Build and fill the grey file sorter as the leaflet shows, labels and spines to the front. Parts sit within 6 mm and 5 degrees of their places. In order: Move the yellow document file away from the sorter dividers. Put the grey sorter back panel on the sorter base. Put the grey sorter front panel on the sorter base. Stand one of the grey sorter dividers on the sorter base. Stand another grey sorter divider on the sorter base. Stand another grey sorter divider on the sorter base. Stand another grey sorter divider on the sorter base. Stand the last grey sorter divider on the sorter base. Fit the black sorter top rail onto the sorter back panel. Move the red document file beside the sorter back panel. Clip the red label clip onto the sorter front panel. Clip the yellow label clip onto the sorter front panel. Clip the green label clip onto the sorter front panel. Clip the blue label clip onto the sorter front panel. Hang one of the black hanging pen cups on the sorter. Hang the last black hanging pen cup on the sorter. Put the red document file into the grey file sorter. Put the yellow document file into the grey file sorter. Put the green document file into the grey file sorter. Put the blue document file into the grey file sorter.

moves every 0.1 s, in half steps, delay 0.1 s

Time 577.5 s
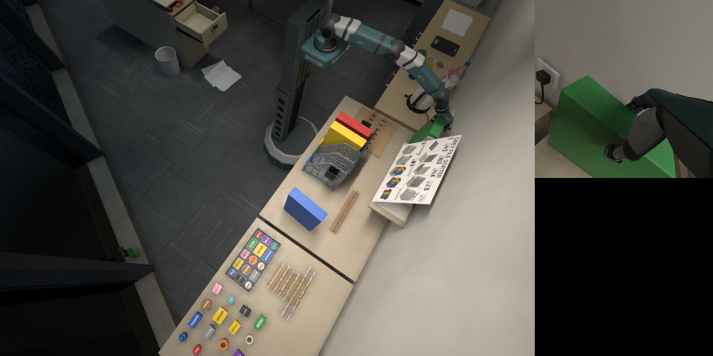C569 R763804460504600506582500443059t516511624i521584625m504585625e662721510

Rt500504500i500499500m500495500
Ri500498500m500499500
Rt500512499i500493499m500498499
Rt501520497i500487498m500495498
Rt501521497i500486499m500493499
Rt501521496i500485498m500491499
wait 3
R498496500
R498492500
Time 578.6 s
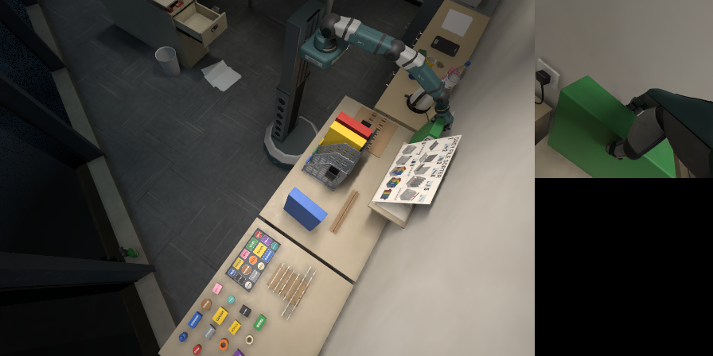C569 R763804460504600506582500443050t516515624i521580625m504580625e662721510

R500486500
R500478500
R500470502
R495464503
R482466509
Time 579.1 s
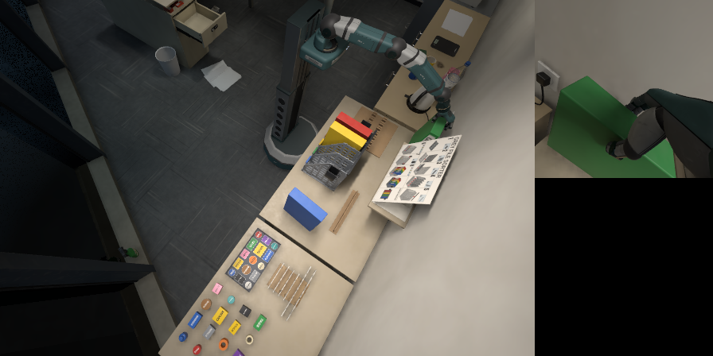C569 R762801460504600506582500443050t515515624i521580625m504580625e662717510

R465476516
R449486525500502500500
R439492532
R433496532
R433496532
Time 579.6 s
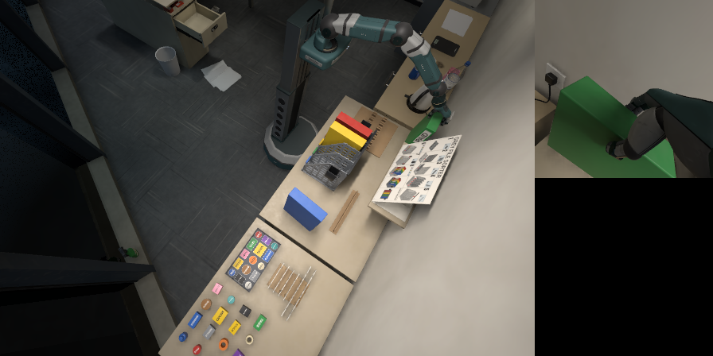C569 R753797465505600506582499443050t515515624i521580625m504580625e659697511

R435496533
R437496533
R435498533
R435498531
R442498528
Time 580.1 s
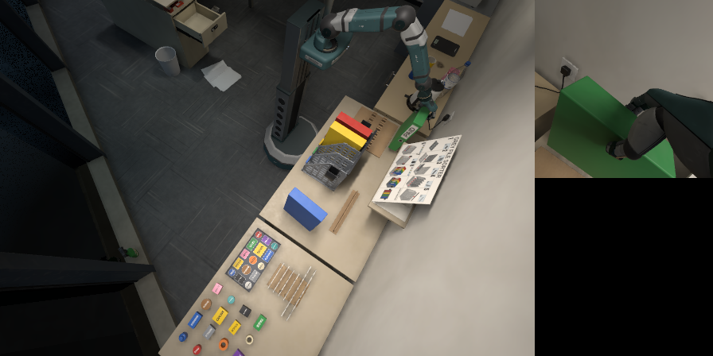C569 R735797473505600506582499443050t515515624i521580625m504580625e653681514

R448496527502502500500t502521496i499486498
R453498524
R460498521
R471500515
R482502509
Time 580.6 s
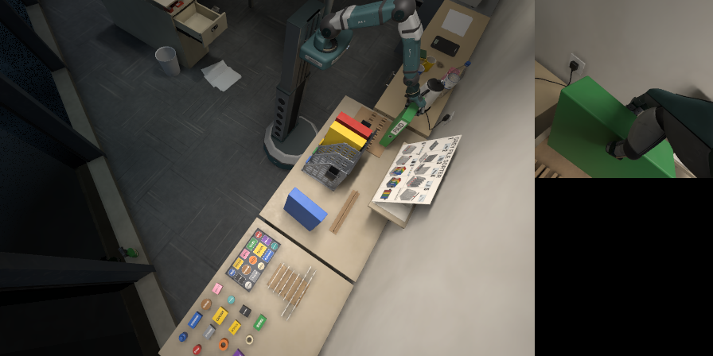C569 R722797480505600506581499442050t516515624i521580625m504580625e649673516

R491504504
R498504502
hold
hold
hold
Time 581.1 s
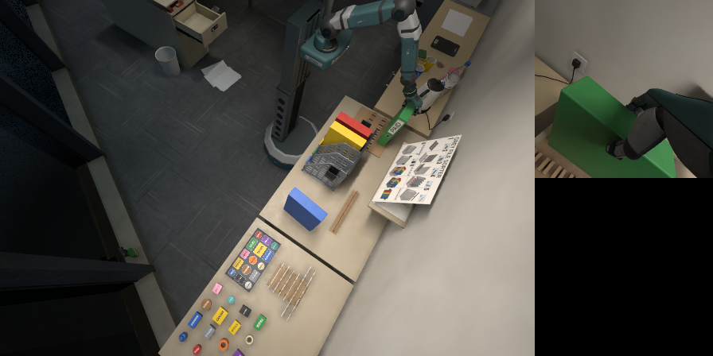C569 R719798481505600506581500442050t516515624i521580625m504580625e648673516

R498504500
R500512500
R500516500
R500512502
R500508502
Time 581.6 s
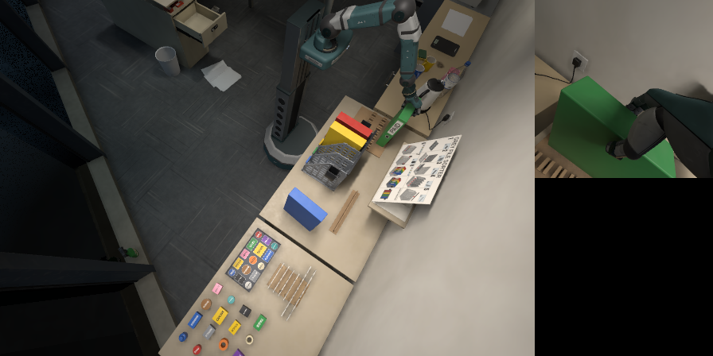C569 R719801481505600506581500442050t516515624i521580625m504580625e649675516

R500506500
hold
R498500500500500502500
hold
hold
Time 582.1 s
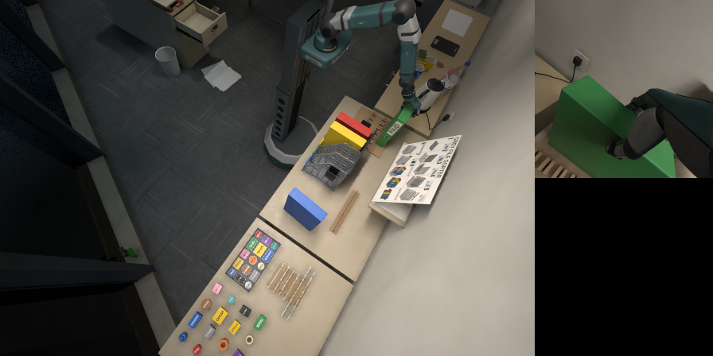C569 R720802482504600506581500442050t516515624i521580625m504580625e650676516

R498502500500500500500t500516498i500489499m500494499
Rt500505500i500496500m500498500
R498502500t500499500i500501500m500501500
Rt500497500i500503500m500503500
Rt500496500i500505500m500505500
Rt499482500i500517500m500516500
Rt499484500
